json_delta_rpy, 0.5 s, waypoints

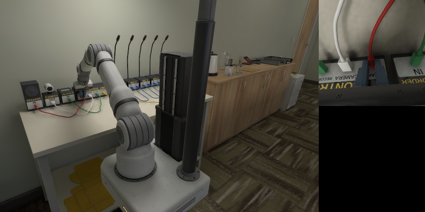R -12 -778 844, 0 -43 -90, 100 -1 0, 12. Base. Camera 380 503 1301, -60 -70 -38, -77 64 3

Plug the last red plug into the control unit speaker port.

{"arm": {"position": {"x": 0.4, "y": 2.1, "z": -0.3}, "rotation": {"roll": 0.0, "pitch": 0.2, "yaw": -0.1}, "grip": 0.21}}
